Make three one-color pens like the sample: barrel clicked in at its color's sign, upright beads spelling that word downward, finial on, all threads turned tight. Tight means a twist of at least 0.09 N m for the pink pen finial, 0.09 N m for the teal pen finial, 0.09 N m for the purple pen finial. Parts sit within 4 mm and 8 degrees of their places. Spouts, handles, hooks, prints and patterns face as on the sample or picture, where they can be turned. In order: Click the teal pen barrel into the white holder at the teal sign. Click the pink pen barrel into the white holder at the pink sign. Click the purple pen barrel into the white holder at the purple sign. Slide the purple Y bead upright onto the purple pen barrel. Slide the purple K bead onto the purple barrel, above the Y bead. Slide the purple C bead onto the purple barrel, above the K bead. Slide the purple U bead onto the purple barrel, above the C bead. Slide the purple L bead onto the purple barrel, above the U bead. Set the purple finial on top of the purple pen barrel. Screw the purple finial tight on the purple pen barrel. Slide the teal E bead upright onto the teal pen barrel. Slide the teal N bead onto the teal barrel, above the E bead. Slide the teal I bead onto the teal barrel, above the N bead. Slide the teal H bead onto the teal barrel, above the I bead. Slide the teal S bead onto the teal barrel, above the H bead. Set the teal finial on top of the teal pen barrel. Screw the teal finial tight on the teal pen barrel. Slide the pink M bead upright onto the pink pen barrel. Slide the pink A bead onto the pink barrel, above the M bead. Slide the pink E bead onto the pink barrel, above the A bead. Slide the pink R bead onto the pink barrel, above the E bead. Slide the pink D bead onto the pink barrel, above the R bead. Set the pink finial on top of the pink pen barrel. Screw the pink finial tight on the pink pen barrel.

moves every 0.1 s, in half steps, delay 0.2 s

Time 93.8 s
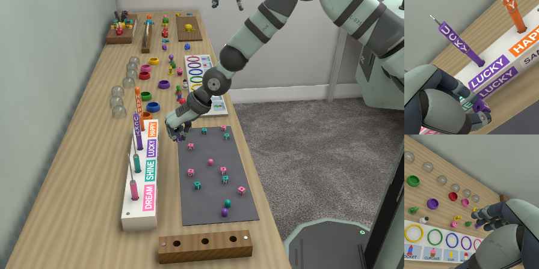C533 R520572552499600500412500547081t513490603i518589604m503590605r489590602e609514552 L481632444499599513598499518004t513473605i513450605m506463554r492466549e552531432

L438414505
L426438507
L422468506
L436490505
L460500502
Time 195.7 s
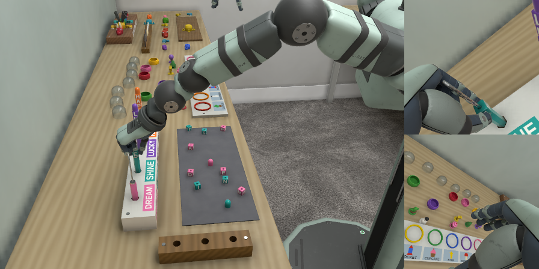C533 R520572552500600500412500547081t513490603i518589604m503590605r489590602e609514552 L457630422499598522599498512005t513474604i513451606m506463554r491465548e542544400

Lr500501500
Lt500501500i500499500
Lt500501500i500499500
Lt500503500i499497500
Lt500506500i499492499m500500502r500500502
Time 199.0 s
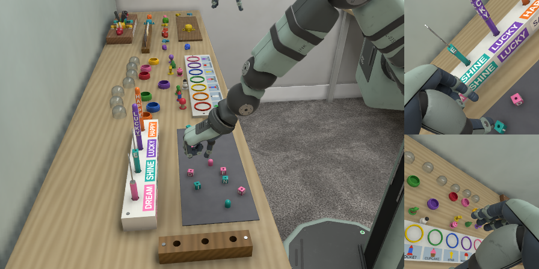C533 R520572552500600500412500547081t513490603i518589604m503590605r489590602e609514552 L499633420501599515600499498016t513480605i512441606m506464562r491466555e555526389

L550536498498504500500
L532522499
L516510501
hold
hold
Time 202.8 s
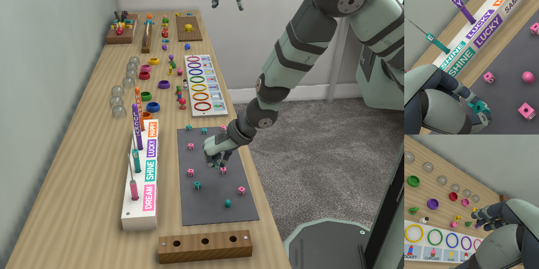C533 R520572552500600500412500547081t513490603i518589604m503590605r489590602e609514552 L507638422502599514600499494005t513474604i513451606m506462554r491465549e553529390

L424430500500492500500
L424430500498492500500
L426430501500494502500
L424432500500494502500
L420440500500492500500
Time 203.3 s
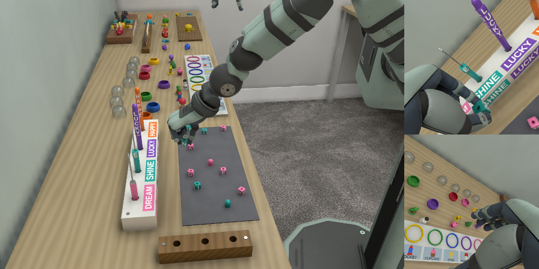C533 R520572552500600500412500547081t513490603i518589604m503590605r489590602e609514552 L486620423502599513600498500005t513474604i513451606m506462554r491465549e556523394

L416450500500492500500
L416470500500492500500
L424486500500492502500
L444498499500494502500
L466500498
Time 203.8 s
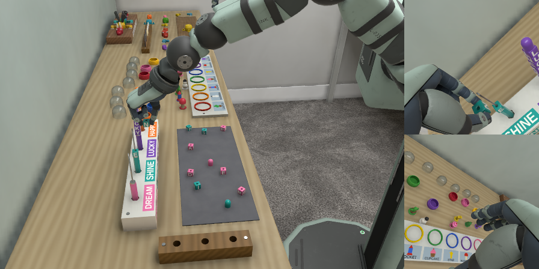C533 R520572552500600500412500547081t513490603i518589604m503590605r489590602e609514552 L464609423501599513600498506005t513474604i513451606m506462554r491465549e552527401

L486500499
hold
hold
hold
hold
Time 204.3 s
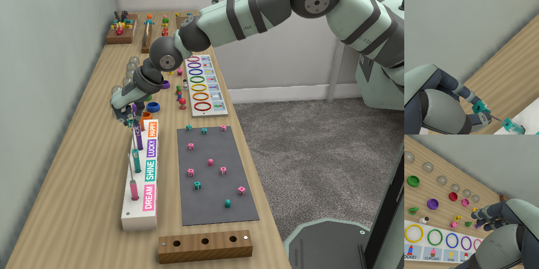C533 R520572552499600500412500547081t513490603i518589604m503590605r489590602e610514552 L457609423500599513600498508005t513474604i513451606m506462554r491465549e547533404

hold
hold
L502498498
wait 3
L502500498500496500500
L504504496500492500500
L504508498
L504514498500496500500
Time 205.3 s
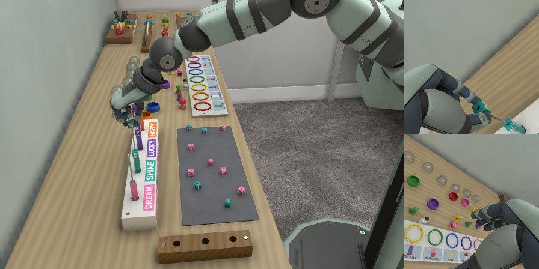C533 R520572552500600500412500547081t513490603i518589604m503590605r489590602e609514552 L457609423500599513599499510005t513474604i513451606m506462554r491465549e547533404

L504526498
L502538498
L502554500
L502560500
L504552500
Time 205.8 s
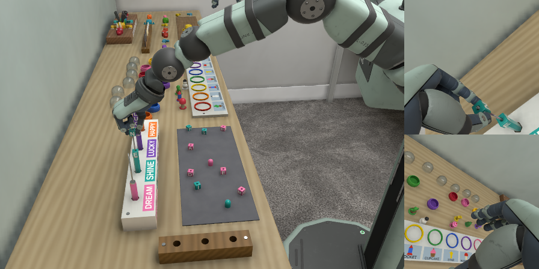C533 R520572552500600500412500547081t513490603i518589604m503590605r489590602e609514552 L457616423500599513599498513005t513474604i513451606m506462554r491465549e545535405

L504534498
L504518500
L504508500t501494498i501505498r500499499
L502502500t500498500i500502500r500499500
Lt500501500i500499500r500501500
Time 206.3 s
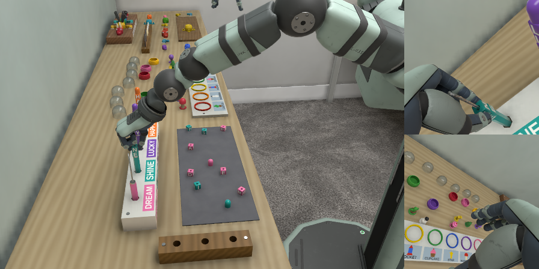C533 R520572552500600500412500547081t513490603i518589604m503590605r489590602e609514552 L457627423500599513599498513005t513474604i513451606m506462554r491465549e542541405

Lr500501501
Lt500501500i500499500
Lt500501500i500499500
Lt500503500i499497500
Lt500507500i499492500m500500502r500500502
Lt500506500m500501505r500501504
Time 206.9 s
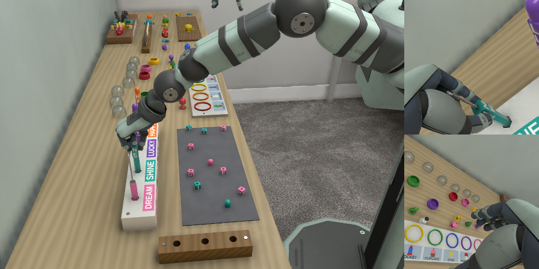C533 R520572552500600500412500547081t513490603i518589604m503590605r489590602e609514552 L457627423500599513599498513007t512476605i513449606m506462554r491465549e542542405

Lt500503500m500500504r500501505
Lt500499500m500499503
Lt500499500m499501504r500500503
hold
hold
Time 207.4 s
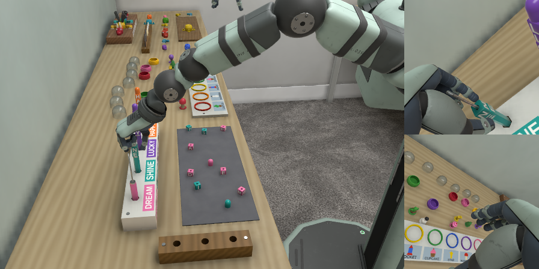C533 R520572552500600500412500547081t513490603i518589604m503590605r489590602e609514552 L457627423500599513599498513017t512481605i512441606m506462558r491466554e542541405

L502484500m500500502
L502466500
L502438498
L508420498
L532426494500498500500
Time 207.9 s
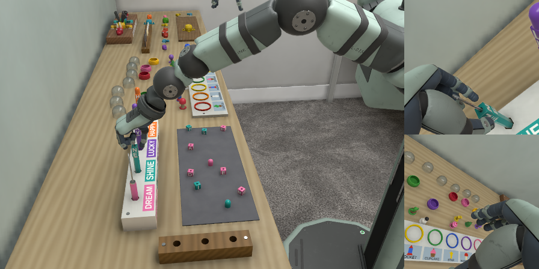C533 R520572552500600500412500547081t513490603i518589604m503590605r489590602e609514552 L457624423500599513599499513016t512480605i512441606m505464562r491466555e543540405

L561456489500492500500
L581504482500488500500
L589542480500488500500
L585570482500488500500e507496476
L575582483500488500500
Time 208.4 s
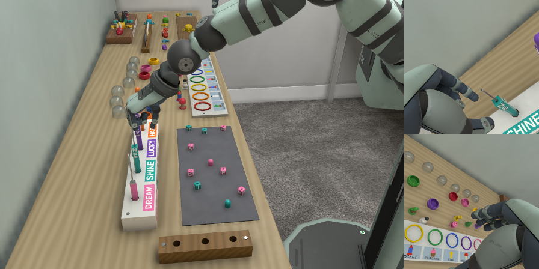C533 R520572552500600500412500547081t513490603i518589604m503590605r489590602e609514552 L467611421499599513598499517016t512480605i512441606m505464562r491466555e552526401

L571590485500488498500
L571590485500488498500
L567584487500488500500
L561574489500490500500
L544554492500492500500
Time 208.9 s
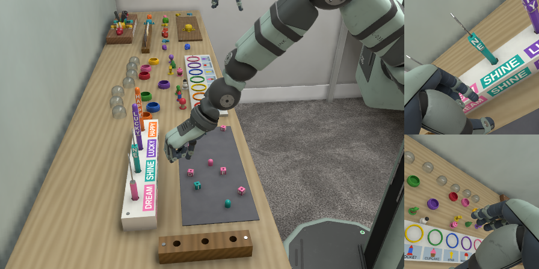C533 R520572552500600500412500547081t513490603i518589604m503590605r489590602e609514552 L487632416498599513596499528016t512480605i512441606m505464562r491466555e551528397

L528534493
L514514499500498500500
hold
L502498500
hold
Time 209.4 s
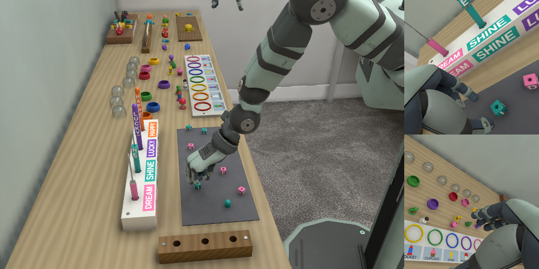C533 R520572552500600500412500547081t513490603i518589604m503590605r489590602e609514552 L497645414497599513594499534016t512480605i512441606m505464562r491466555e547534398

L500500500
L498504502
L498512506
L496522510
L496530510
L498526508
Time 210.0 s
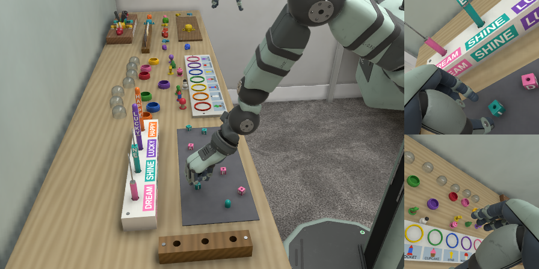C533 R520572552500600500412500547081t513490603i518589604m503590605r489590602e609514552 L497646415497599513594498534016t512480605i512441606m505464562r491466555e546535399

L500518506
L500508502
hold
hold
Lt500498500i500505500
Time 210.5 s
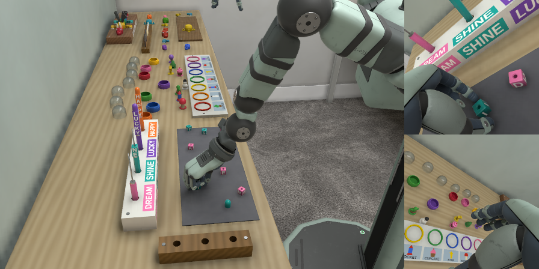C533 R520572552500600500412500547081t513490603i518589604m503590605r489590602e609514552 L496652417497599513594498534016t512480605i512441606m505464562r491466555e543540401

Lt500494500i501508500
hold
Lt500495500i501508499
Lt500495500i501508500
Lt500495500
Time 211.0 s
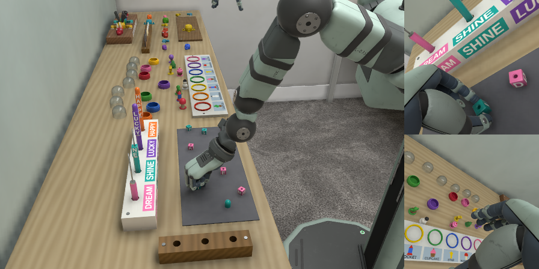C533 R520572552500600500412500547081t513490603i518589604m503590605r489590602e609514552 L496652417497599513594498534007t513476605i513448606m505464562r491466555e543540401

Lt500496499i500504499
Lt501493497i501508496m500500498r500500498
Li501507496m500500497
Lt501489497i502511497r500500497
Li502510498m500500497
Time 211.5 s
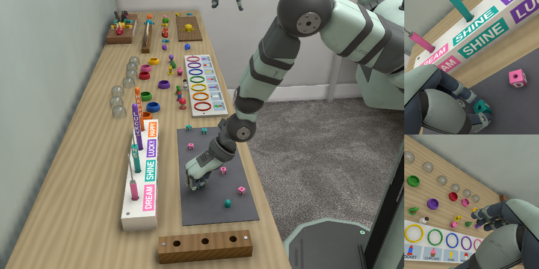C533 R520572552500600500412500547081t513490603i518589604m503590605r489590602e609514552 L496652417497599513594498534004t512474605i513451606m505463562r491466555e543540401

hold
Lt501490498m500500497r500500498
L502498500
L502488500
L500474500i501511496m500500498r500500498
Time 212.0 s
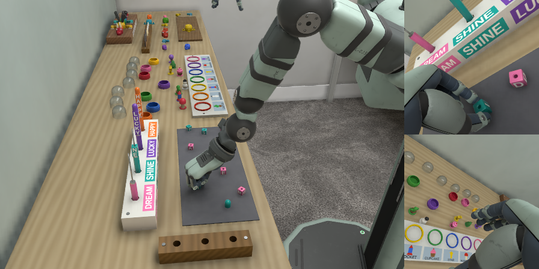C533 R520572552500600500412500547081t513490603i518589604m503590605r489590602e609514552 L496652416497599513594499534004t512473605i514451607m505463557r491466552e543540401

L494452502
L484434501500502500500
L468422504500506500500
L454416506500510500500m500499499r500499499
L448414508500512500500
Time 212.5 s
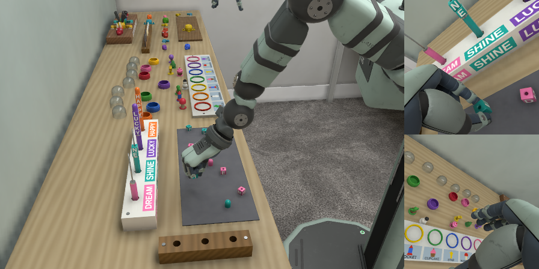C533 R520572552500600500412500547081t513490603i518589604m503590605r489590602e609514552 L493641417497599513594499533004t512474605i514451606m505463555r492466549e547534400

L446414507500512500500
L444414507500512500500
L444416507500512502500
L438422509500512502500
L432434509500512500500
